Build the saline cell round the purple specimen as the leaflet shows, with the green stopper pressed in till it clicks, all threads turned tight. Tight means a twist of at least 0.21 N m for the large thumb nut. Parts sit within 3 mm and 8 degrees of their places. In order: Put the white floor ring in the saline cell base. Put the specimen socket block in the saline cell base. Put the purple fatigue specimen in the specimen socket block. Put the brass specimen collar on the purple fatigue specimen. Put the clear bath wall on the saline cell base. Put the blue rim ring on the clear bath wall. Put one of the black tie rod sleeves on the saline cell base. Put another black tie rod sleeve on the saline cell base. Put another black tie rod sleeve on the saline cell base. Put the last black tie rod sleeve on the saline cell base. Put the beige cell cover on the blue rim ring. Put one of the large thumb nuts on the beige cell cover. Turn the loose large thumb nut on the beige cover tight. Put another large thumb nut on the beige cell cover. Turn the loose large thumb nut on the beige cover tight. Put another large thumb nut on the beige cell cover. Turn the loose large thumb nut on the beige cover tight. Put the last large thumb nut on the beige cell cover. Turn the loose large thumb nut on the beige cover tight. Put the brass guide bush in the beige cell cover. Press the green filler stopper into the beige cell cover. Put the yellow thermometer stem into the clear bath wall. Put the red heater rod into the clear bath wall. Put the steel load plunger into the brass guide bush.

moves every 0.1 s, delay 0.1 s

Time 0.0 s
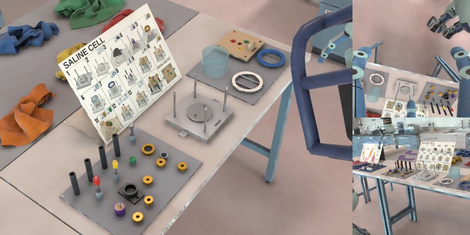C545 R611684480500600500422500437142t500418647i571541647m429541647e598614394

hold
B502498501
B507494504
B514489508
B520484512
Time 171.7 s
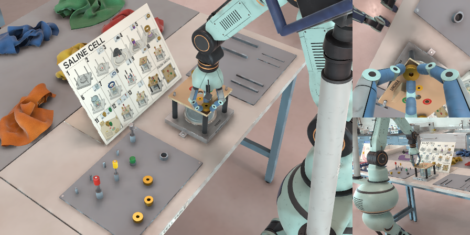C545 R520744509500600500430500571024t500480647i518510646m482510646e568619470

R499499500500559500500
R500499500500559501500
R500499500500558501500
R500499500500558500500
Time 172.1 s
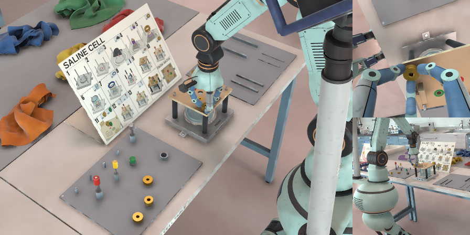C545 R520744509500600500511500599024t500480646i518510646m482510646e568619470

R500499500500558500500
R500499500500558500500
R500499500500560500500
R500499500501559500500
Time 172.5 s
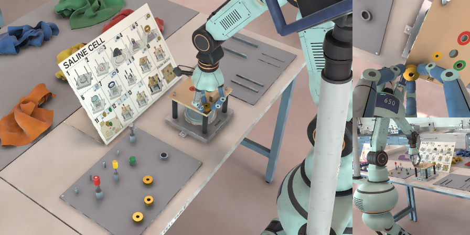C545 R520744509500600500584500555024t500480646i518510646m482510646e568619470

R500499500501558500500
R500499500500559501500
R500499500500555501500
R500499500500534500500
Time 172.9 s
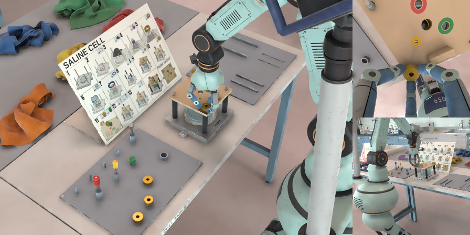C545 R520744509499600500596500471024t500480646i518510646m482510646e568619470

hold
R500499500500502500500
hold
Rt500507497i492496496m508494496
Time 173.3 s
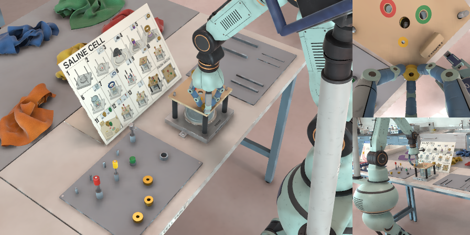C545 R520744509500600500588500452024t500480646i518510646m482510646e568619470

R500498500500498499500t500502499i497499499m503498499
R500497500500495499500t500499500i501501500m499501500
R500497500500488500500t500497500i503502500m497502500
R500496500500478500500t500495500i504502500m496502500
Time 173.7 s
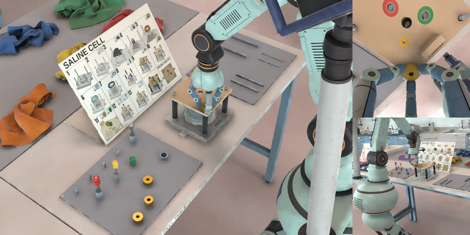C545 R520743509500600500592500461029t500478647i519512646m480511647e569619470

R500498500500463500500t500496500
R500500500500449500500
R500500500500443500500t500499500m499501500
R500500500500442500500
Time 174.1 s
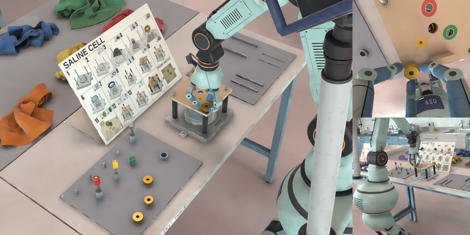C545 R520743509500600500596500529035t500474647i522513646m478512647e569618470

R501502500500442499500
R501503500500442499500
R500501500500442500500
R500498500500441500500i501500500
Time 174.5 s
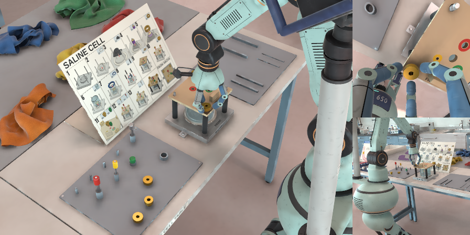C545 R520743509500600500540499592036t500474647i522513646m477513647e569619470

R500498500500441500500
R499499500500442500500
R500500500500442499500
R500500500500443499500
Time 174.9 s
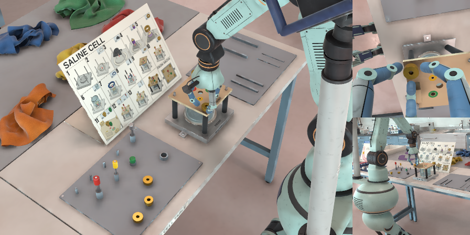C545 R520743509500600501454499589036t500474647i523513646m477513647e569618469

R500500500500442499500
R500500500500442500500
R500501500500441500500
R500503500500441499500
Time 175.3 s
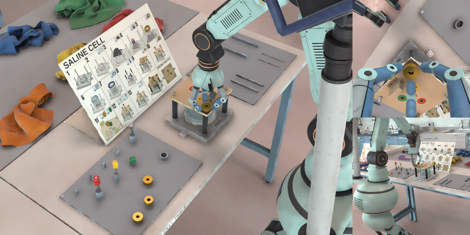C545 R520743509500600500402499522036t500474647i523513646m477513647e569618469

R500503500500441499500
R500501500500441500500
R500500500500442500500
R500500500500443499500
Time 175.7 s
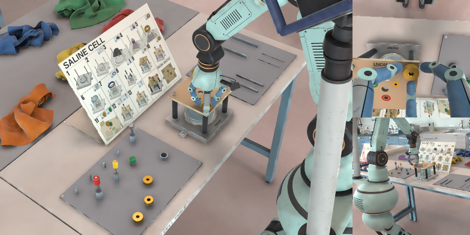C545 R520744509500600500421500439036t500474647i523513646m477513647e569619470

R500500500500441499500
R500500500500442500500
R500500500500441500500
R500500500500442500500
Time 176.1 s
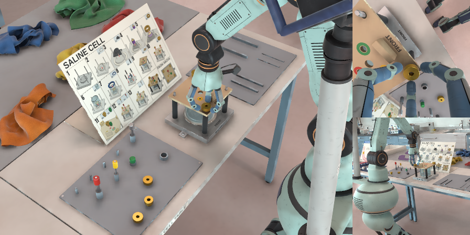C545 R520744509500600500497500400036t500474647i523513646m477513647e568619470

R500500500500441500500
R500500500500446500500
R500500500500466500500
R500500500500488500500
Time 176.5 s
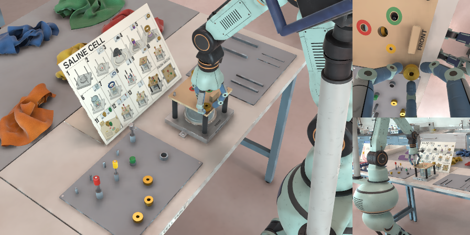C545 R520744509500600500564500423036t500474647i523513646m477513647e568619470

hold
hold
R500500500500502500500t500505500i496498500m505497500
R500500500500505500500
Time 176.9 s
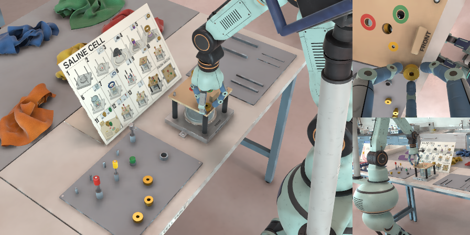C545 R520744509500600500565500424035t500475647i523513646m478513647e568619470

R500500500500510500500t500505500i496498500m505497500
R500500500500517500500t500505500i496498500m505497499
R500500500500533500500t500501500i496498500m501499499
R500500500500550500500t500501499i499500500m502499499
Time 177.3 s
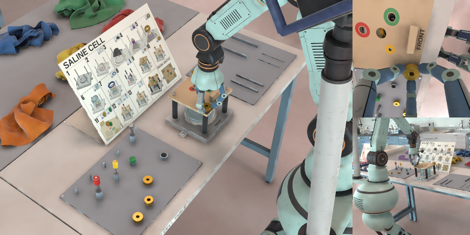C545 R520744509500600500539500408026t500479647i519511647m482511647e568619470

R500500500500557500500t500504498i496498498m506496498
R500500500500560500500t500508497i492496496m510493496
R500500500500560500500t500510496i489494494m512491494
R500500500500559500500t500510496i489495495m511492494
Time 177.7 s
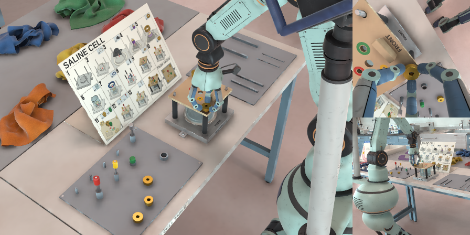C545 R520744509500600500455500411025t500480647i519510646m483510647e568619470

R501500500500559500500
R500500500500559500500
R500500500500559500500
R500500500500558500500
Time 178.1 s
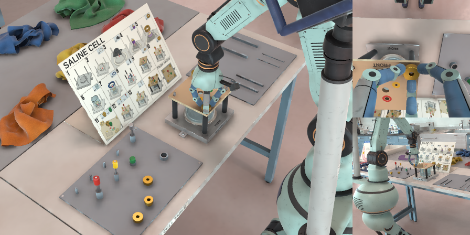C545 R520744509500600500402500478024t500480647i518510646m483510647e568619470

R500500499500559501500
R500499499500559501500
R500499500500559500500
R500500500500560500500
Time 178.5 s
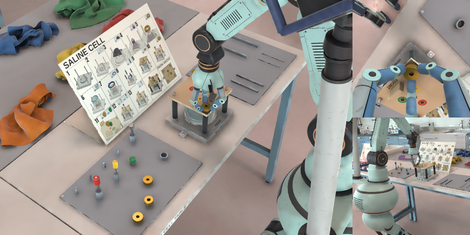C545 R520744509500600500422500563024t500480647i518510646m483510647e568619470

R500500500500559501500
R500499500500559501500
R500499500500559500500
R499500500500560500500
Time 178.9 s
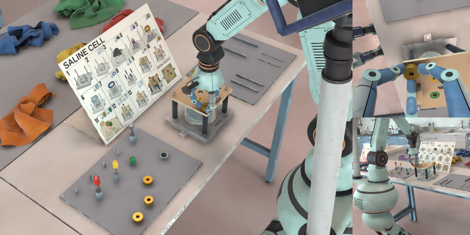C545 R520744509500600500500500600024t500480647i518510646m483510647e568619470

R499499500500558501500m510491494
R500499500500559501500
R500500500500559500500
R500499500500559500500
